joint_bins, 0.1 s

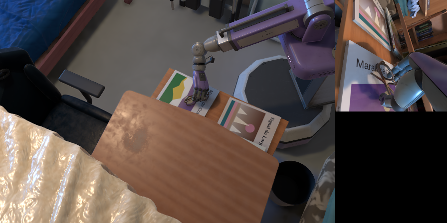R joints 6 67 33 60 -71 -139, 566 108 681, 41 28 -87, -20 96 21, 36, tips 15 18 122, 21 69 123, 4 68 123, -12 65 120, -28 74 108. Torso joints 541. Camera 702 816 2164, 2 -41 -91, -98 19 -10

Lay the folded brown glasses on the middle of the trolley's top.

128 128 128 128 128 128 56 128 128 128 128 127 128 128 127 128 128 127 128 128 127 128 128
